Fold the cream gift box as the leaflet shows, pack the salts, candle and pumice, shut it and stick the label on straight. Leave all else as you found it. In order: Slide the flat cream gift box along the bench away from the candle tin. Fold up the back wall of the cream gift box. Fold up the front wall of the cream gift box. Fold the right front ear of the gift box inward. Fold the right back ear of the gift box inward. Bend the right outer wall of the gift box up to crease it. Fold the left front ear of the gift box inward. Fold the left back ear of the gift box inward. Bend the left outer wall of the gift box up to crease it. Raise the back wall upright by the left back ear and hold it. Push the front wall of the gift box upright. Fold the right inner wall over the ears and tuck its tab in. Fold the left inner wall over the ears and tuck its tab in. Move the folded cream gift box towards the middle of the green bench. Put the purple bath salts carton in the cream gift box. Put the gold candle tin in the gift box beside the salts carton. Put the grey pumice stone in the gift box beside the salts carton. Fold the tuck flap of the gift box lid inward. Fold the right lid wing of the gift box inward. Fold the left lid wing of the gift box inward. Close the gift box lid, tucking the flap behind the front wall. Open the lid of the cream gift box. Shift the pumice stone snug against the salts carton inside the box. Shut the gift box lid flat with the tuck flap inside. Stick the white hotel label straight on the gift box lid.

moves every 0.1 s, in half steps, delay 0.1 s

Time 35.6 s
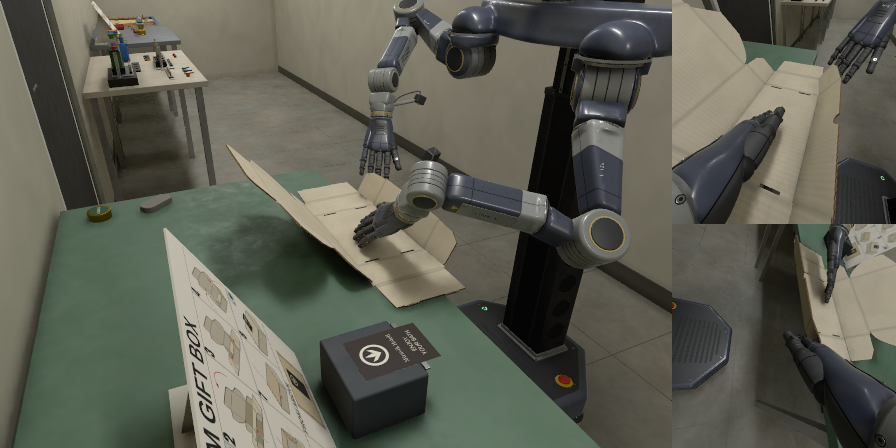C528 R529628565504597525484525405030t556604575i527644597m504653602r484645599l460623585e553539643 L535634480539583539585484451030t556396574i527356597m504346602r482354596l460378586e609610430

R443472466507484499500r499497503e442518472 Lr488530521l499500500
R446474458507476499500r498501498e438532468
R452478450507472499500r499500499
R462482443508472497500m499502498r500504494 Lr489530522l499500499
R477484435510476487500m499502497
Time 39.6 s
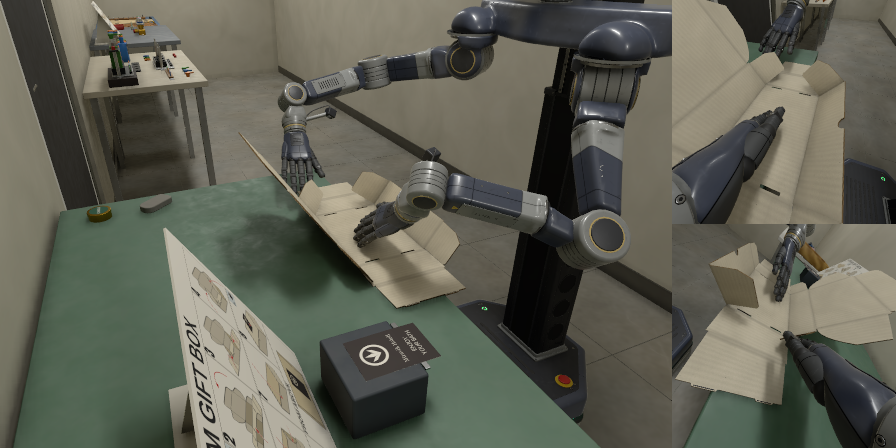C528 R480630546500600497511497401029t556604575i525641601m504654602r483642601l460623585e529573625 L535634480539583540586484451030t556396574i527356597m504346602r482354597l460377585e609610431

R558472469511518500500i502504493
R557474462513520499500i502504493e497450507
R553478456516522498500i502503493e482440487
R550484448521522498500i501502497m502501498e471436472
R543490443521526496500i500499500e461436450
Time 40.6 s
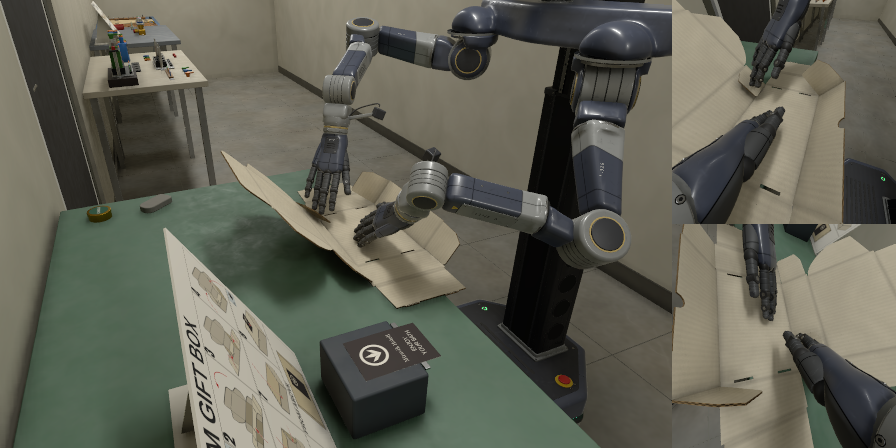C528 R501625523510595528468530410030t556604575i527643596m505653602r483642601l460623585e518548607 L535634479539583540586484451030t556396574i527356597m504346602r483354596l461377585e609610431

R528446570484480506500e554486599 Ll499500500
R513460593480478506500e573512616
R487484602479480504500m499500500e580542610
R467504603479486502500e582564596
R470518607481492503500e587568580
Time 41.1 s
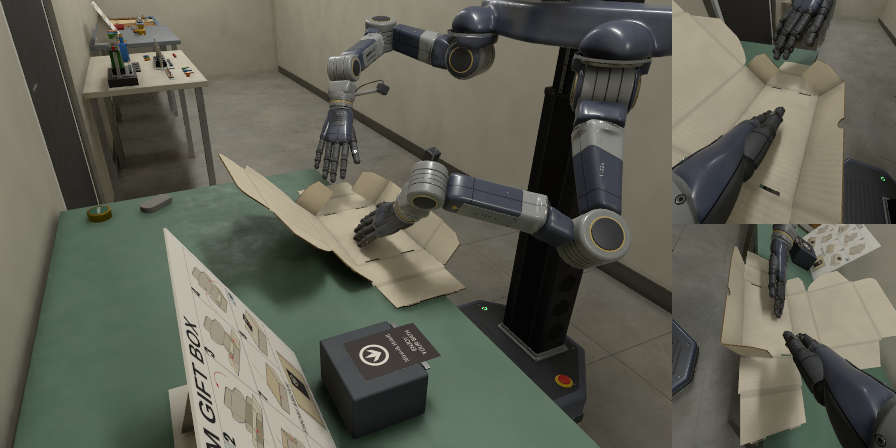C528 R501617547502599512483512402030t556604575i527643596m505653602r483642601l460623585e537553635 L535634480539583540586484451030t556396574i527356597m504346602r482354596l460377585e609610431

R489524609483494503500e594562568
R517530604488498501500e599552558
R542536598493500501500e604540547
R557540589497502501500e608532537
R561542584497504501500e612526528
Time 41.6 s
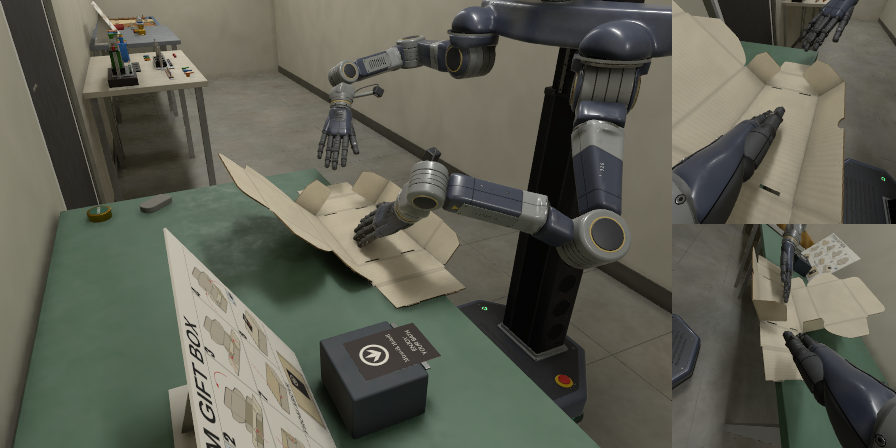C528 R505624572500600501485501401030t556604575i527643596m504653602r483642601l460623585e559565648 L535634480538583540586484451030t556396574i527356597m504346602r482354597l460377585e609610431

R559546568498506499500
R558548546500506500500e583522506
R556552527500506500500e551468508
R543574511498510499500e520448509
R529592498498514499500e498480504
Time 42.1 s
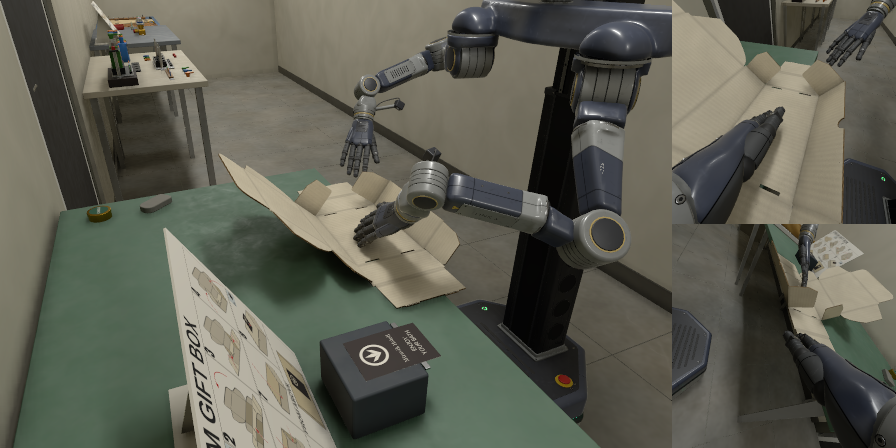C528 R520638586499600499479499402030t556604575i527643596m504653602r483642601l460623585e584567653 L535634480538583540586484451030t556396574i527356597m504346602r482354596l460377585e609610430

R516566494500510500500e496506500
R506522496500504500500e500506500
hold
R501498498
hold
hold
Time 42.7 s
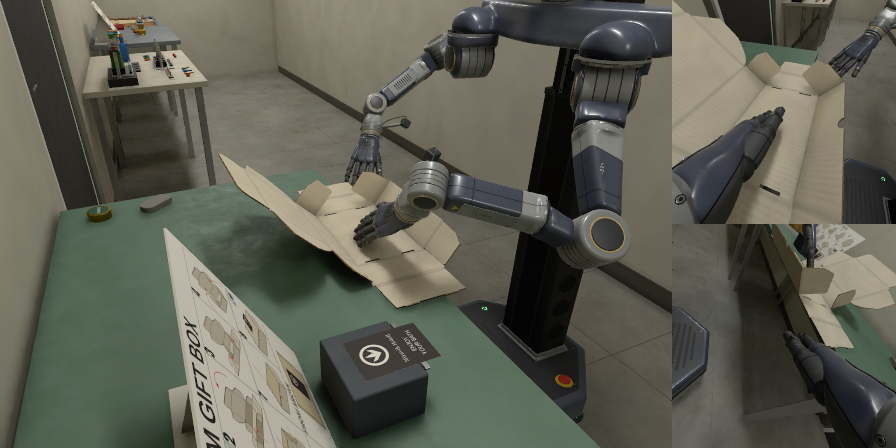C528 R523650586500600498473498404030t556604575i527643596m504653602r483642601l460623585e583566653 L535634480538583540586484451030t556396574i527356597m504346602r482354597l460377585e609610430

R490500489499502502500
R479500479499506502500
R474502475500506500500
R473502473500506500500
R473500473497506501500
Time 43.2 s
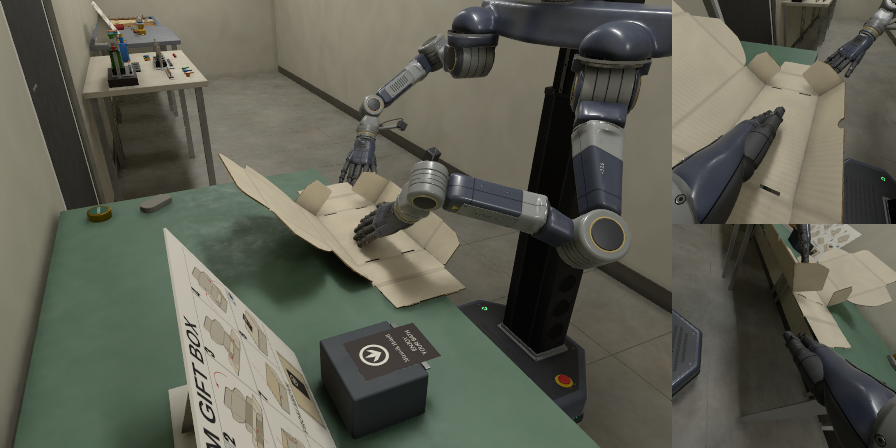C528 R519650582499600497469497405030t556604575i527643596m504653602r483642601l460623585e579567653 L535634480538583540586484451030t556396574i527356597m504346602r482354597l460377585e609610430

R476496476497506501500e473500497
R482472492492502503500m500500501e504504500
R487446505486496507500e536510503
R491434500482492507500m499500500e534510502
R496434485483486503500
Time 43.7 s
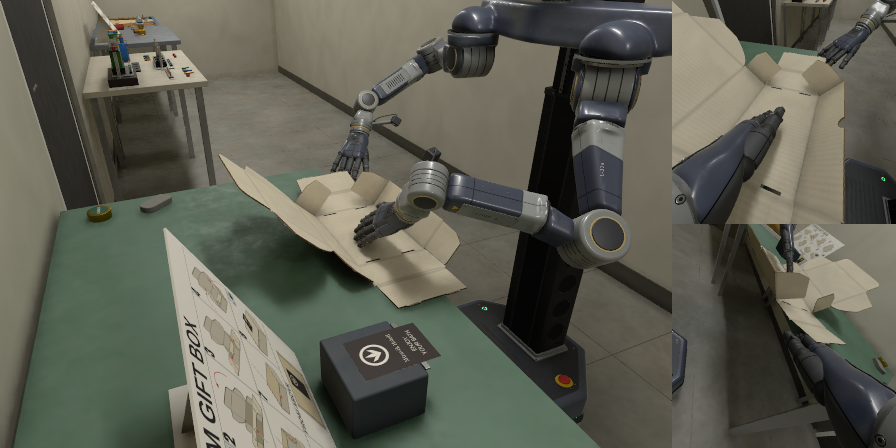C528 R513643579496599489469488406030t556604575i527643596m505653603r483642601l460622585e577568653 L535634479538583540586484451030t556396574i527356597m504346602r482355597l460377585e609610431

R497438468490480502500
R496442450495476502500i499499501m500501498
R498454436500474500500m500501499e437478494
R500470428504474500500e421474486
R497488424507470499500i500501499e408482476
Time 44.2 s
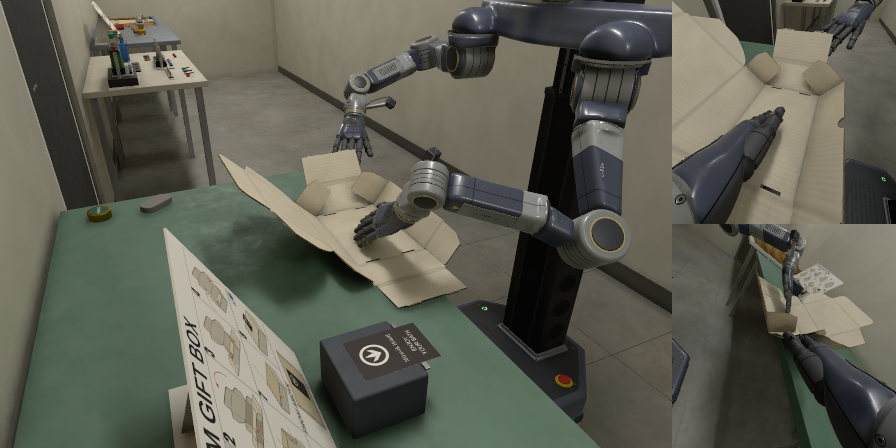C528 R512627565498598483492483402029t556604575i526641599m503653603r483642601l460622585e567565651 L535634480538583540586484451030t556396574i527356597m504346602r482355597l460377585e609610430

R496500421507468499500i501502498m501501499
R498510420506470501500
R501510430504474502500
R493480477e468486483
R488446523e507464508
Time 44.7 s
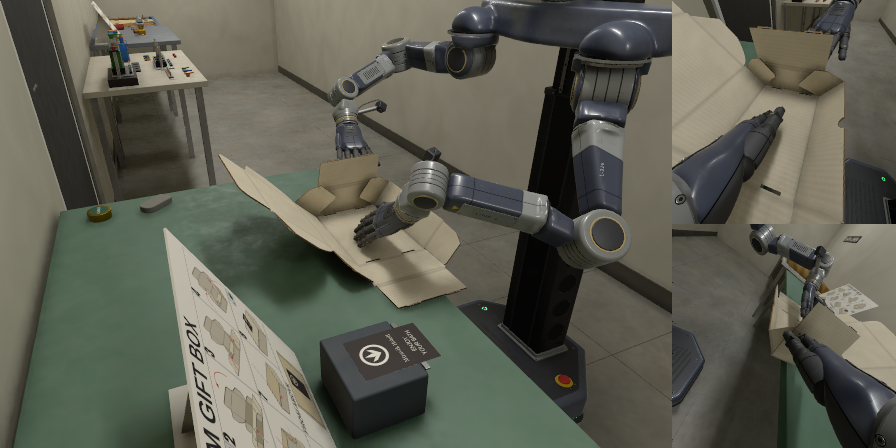C528 R512628548502599486515486402031t556604575i527643597m505655600r483642601l460622585e547566642 L535634479538583540586484451030t556396574i527356597m504346602r482355597l460377585e609610431

R492454527502502501500m499500500 Le482468477
R498484510m500500499 Lr488530521e482444457
Le480434452
Rm501501499 Le477430454
Le474428460
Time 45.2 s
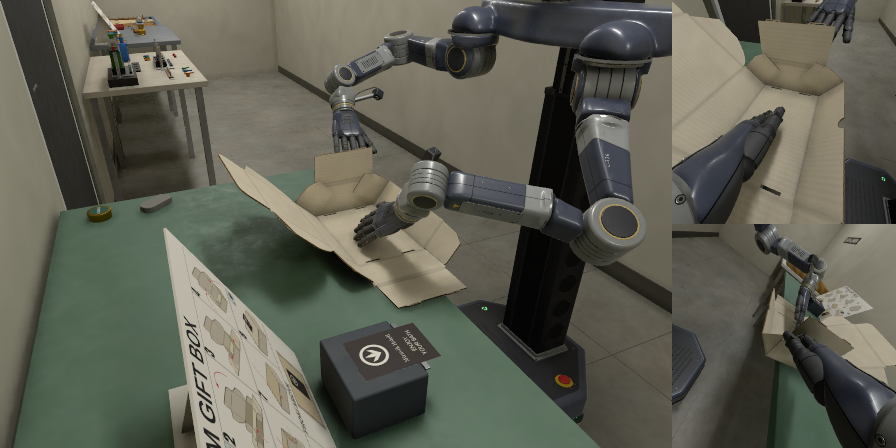C528 R510620553502599487515487402029t556604575i527643597m504652603r483642601l460622585e549561643 L535634479538583540586484451030t556396574i527356597m504346602r482355597l460377585e609602423

Lr489529521e469426466
Le465422471
R500496500m500501499 L514524498e461424478
R495468511503502499500 L507516508
R486432527506504501500m500501498 L499506517
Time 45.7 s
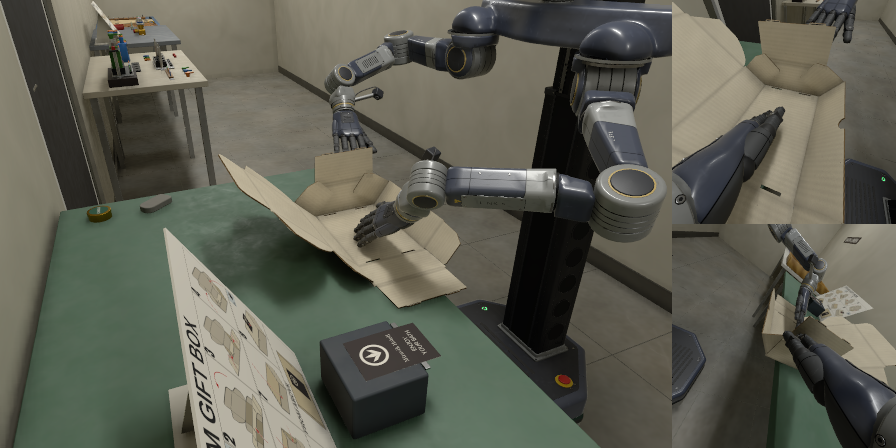C528 R510619553502599487514487402029t556604575i527643597m505653603r483642601l460622585e549561643 L534633480538583540586484451030t556396574i527356597m504346602r482356598l460377585e607584414

R481412533508506501500e510440502 L492498523
R481412529511506500500e507432499 L490492522r492525516
R497444483517516481500m500501500e470432474 L494490517r495522513
R516486426525532459500e423450442 L503486508r498516509
R525508391529540450500e399486422 L521470472493506486500r501511506
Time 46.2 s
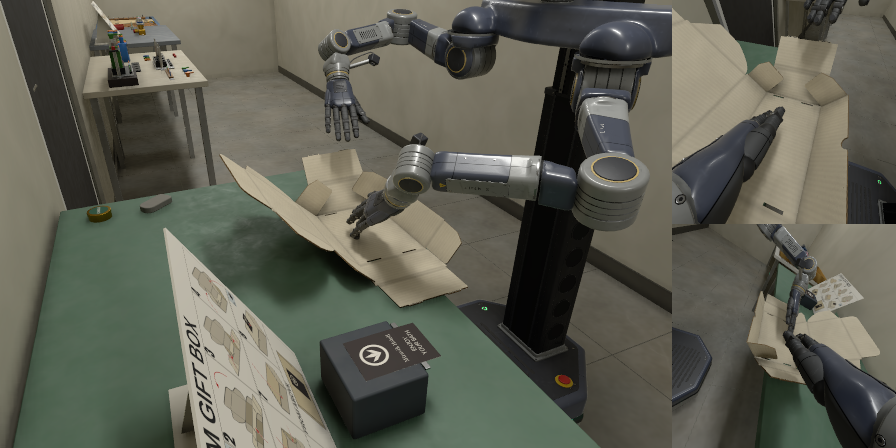C528 R508601552515599501499502400030t556604575i527643597m505654601r483642601l460622585e543543638 L531628484543582539585478452030t556396574i527356597m504346602r471377615l460377585e600579414

R526512382528542451500m500499500e399516413 L536452430487510494500r502503502
R526526389523534462500m500499500e411524410 L546440413484512502500r506486493
R524544397517526472500e428516411 L553442412482514505500r508481488
R521558404512520479500e442520415 L561458413479520513500r507483488
R519568410506516483500e451534419 L569474415478526519500r506490491
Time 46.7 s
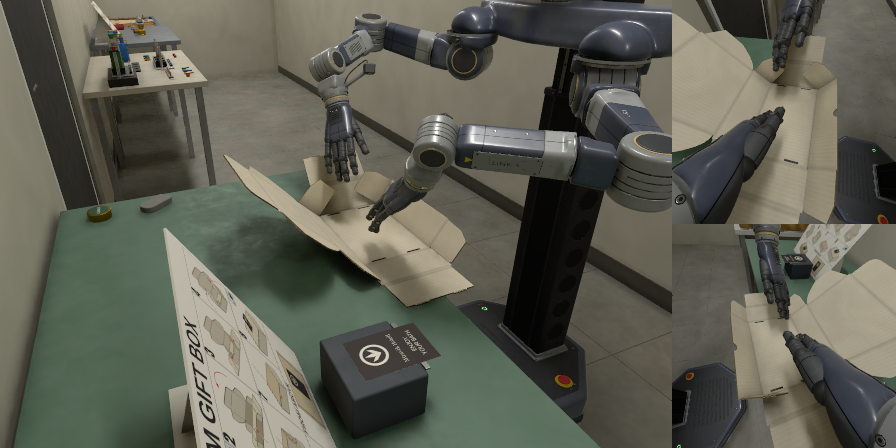C528 R515610523549586512476527407030t556604575i527643597m505653602r483642601l460622585e521547614 L543615461543588520580474446030t556396574i527356597m504346602r479364606l460377585e614567408

R519582423501512487500e463552435 L575482415481526522500r503491491
R518592440496508494500e476564452 L581488418483526523500
R513568466495504498500e486544472 L588506426484524526500
R505526489e495518491 L595522435490520526500
L598532443494518528500
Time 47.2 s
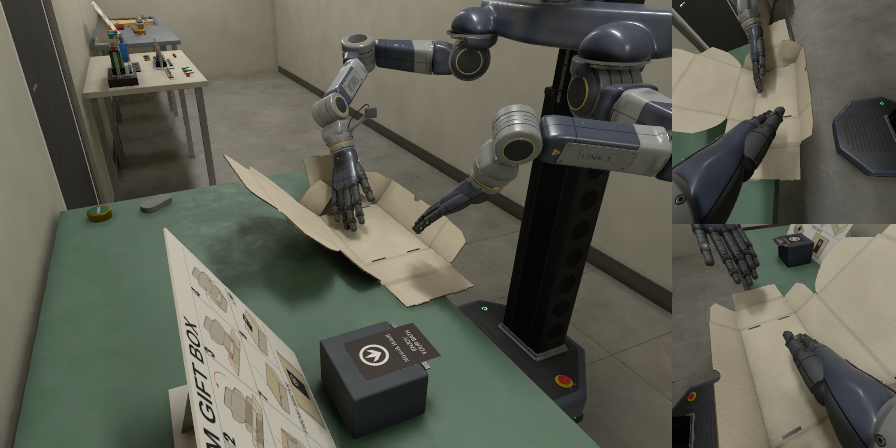C528 R519628509556582508472528408030t556604575i527643597m505653602r483642601l460622585e515558602 L565615439522598499571483432030t556396574i527356597m504346602r482355597l460377585e647570410

L598540447495516526500e631550565
L587556471499514522500e608548572
L574576500502514516500e583542570
L557586524504512511500e562500547
L545584536506510507500e541420507
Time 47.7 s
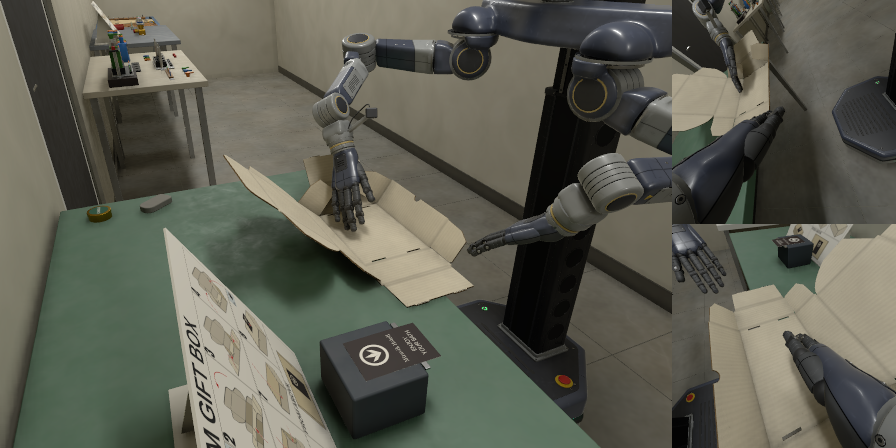C528 R519627509556583508472528408030t556604575i527643597m505653602r483642601l460622585e515558602 L585630433503600496565495424030t556396574i527356597m504346602r482355597l460377585e671581426

L535564529503506503500e515408487
L519528511e501456492
L505504504e497490497
Le499496497
hold
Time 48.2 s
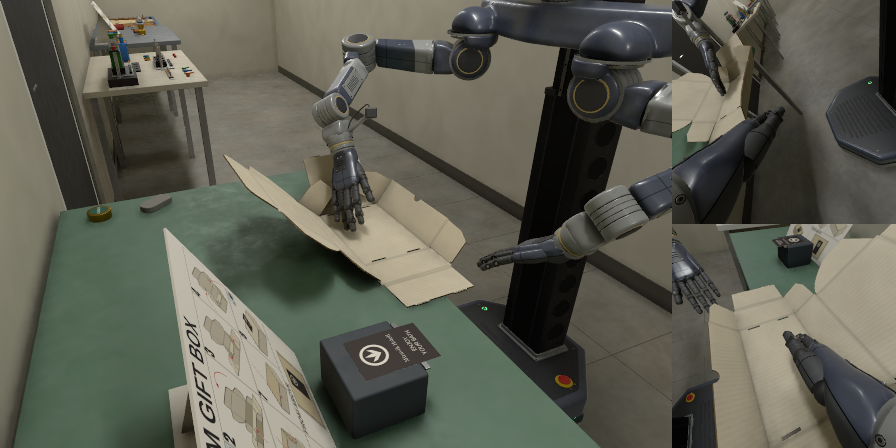C528 R519627509556583508472528408030t556604575i527643597m505653602r483642601l460622585e515558602 L591641438501600498562498422030t556396574i527356597m504346602r482355597l460377585e677568427

hold
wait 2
R502500505 L499500502
hold
R501498503
hold
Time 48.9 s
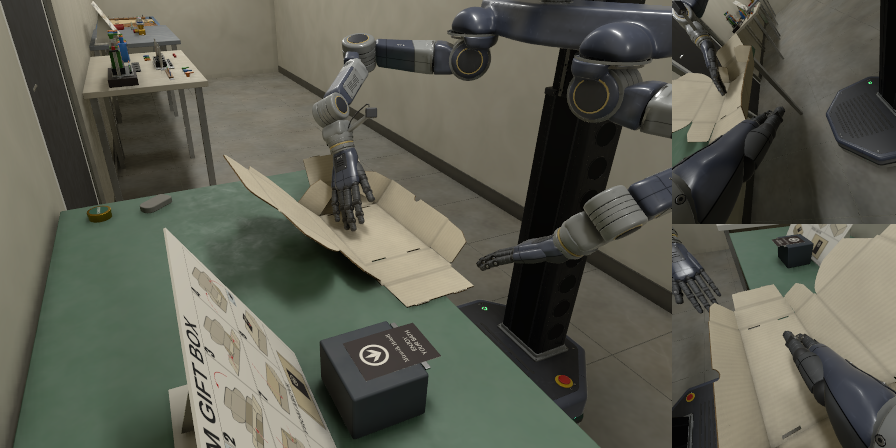C528 R519627509556583508472528408030t556604575i527643597m505653602r483642601l460622585e516558603 L591641438501600498562498422030t556396574i527356597m504346602r482355597l460377585e677567426

hold
R513510501
R521520503 L498500505502502501500
R517524510 L481506522505512502500
R509526519 L466508542506518505500
R503528523r499502497 L462496546502508501500
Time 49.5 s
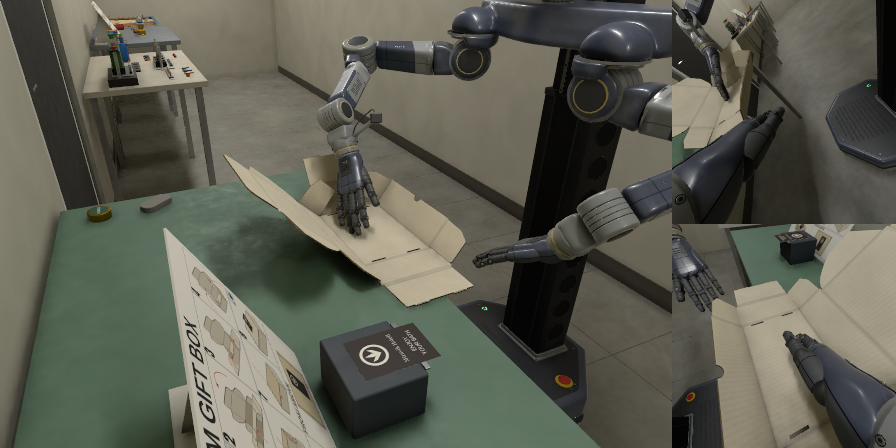C528 R522632511555583507472527408030t556604575i527643597m505653602r486645598l460622585e516560605 L587642443499600502556502417030t556396574i527356597m504346602r482355597l460377585e672571423

R502530525r497497503 L466478542494494493500e462476468
R502524521m499499502r494496504 L476456529483474484500
Rm498499502r491498501 L485440519477458479500
R503516512r493496504 L477436516476460480500
Rm497498503r489495504 L464442512478472481500
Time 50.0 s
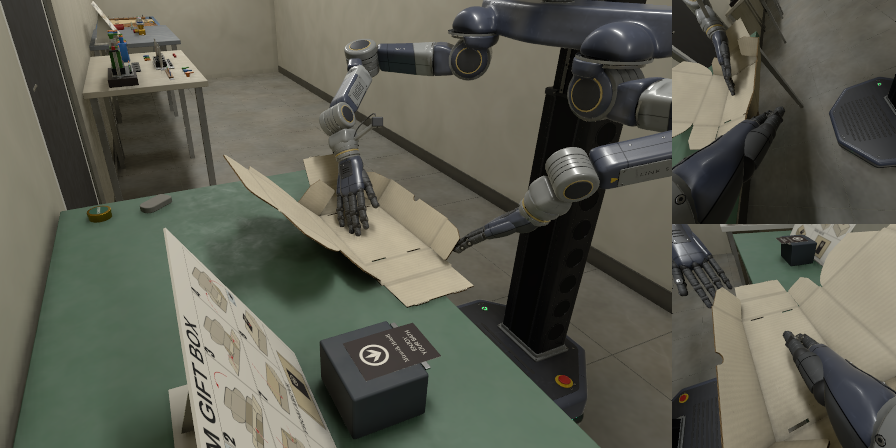C528 R522634512553585504472522407031t556604575i527643597m506655600r490647594l461624584e518563608 L580630449515598488573481434030t556396574i527356597m504346602r483356598l460377585e661554415

Rm497498503r491495504l498498502 L450454504486492487500
Rm496497503r487494505 L440464497493512492500e415474475
Rm496495505r489496503l497498503 L436470500496524494500r499499499e408486481
Rm496496504r489495504 L434476510497530492500e400494484
Rm496497503r488495505 L438482527499524487500e390494492
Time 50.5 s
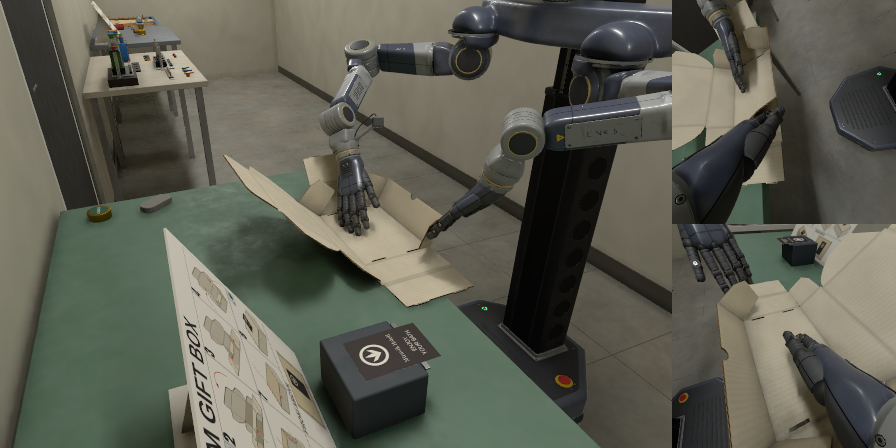C528 R522634512553585504472522406031t556604575i527643597m505655600r487648592l461624584e518563608 L565621449522595477562468428029t556396574i527356597m505348604r482355597l460377585e635546408

Rm496496504r487494506 L445484544503516479500
Rr487494506 L465488559504502471500i500502502m499498497
Rm497496505r486493507 L487494569505486465500i500502501m500500499
Rm497496505r486493507l498498502 L506502570502476466500i500501500e419492520
Rm497495505r485492508 L511502558500476471500i500498497
